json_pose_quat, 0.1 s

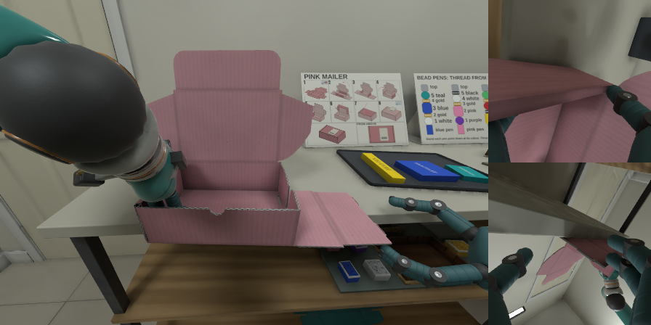R 424 -263 823, 62 78 -7, -71 53 -46, 85, tips 0 -52 145, 12 50 147, -12 50 147. L 483 134 873, 71 12 -70, 67 22 71, 85, tips 0 52 146, 12 -50 146, -12 -50 147. Base. Head 0 25. Camera 199 0 1052, 91 0 -42, 0 -100 0
{"right": {"position": [0.424, -0.263, 0.823], "rotation": [0.667, -0.466, 0.563, 0.140], "gripper": 0.085, "thumb": [0.000, -0.052, 0.145], "index": [0.012, 0.050, 0.147], "middle": [-0.012, 0.050, 0.147]}, "left": {"position": [0.483, 0.134, 0.873], "rotation": [0.265, 0.558, 0.733, 0.285], "gripper": 0.085, "thumb": [0.000, 0.052, 0.146], "index": [0.012, -0.050, 0.146], "middle": [-0.012, -0.050, 0.147]}, "base": [0.000, 0.000, 0.000], "head": [-0.001, 0.435]}

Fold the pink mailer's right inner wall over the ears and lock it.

{"right": {"position": [0.438, -0.241, 0.822], "rotation": [0.666, -0.468, 0.564, 0.141], "index": [0.012, 0.051, 0.147], "middle": [-0.012, 0.051, 0.147]}, "left": {"position": [0.480, 0.133, 0.863], "rotation": [0.265, 0.558, 0.736, 0.278], "gripper": 0.100, "index": [0.012, -0.080, 0.140]}}
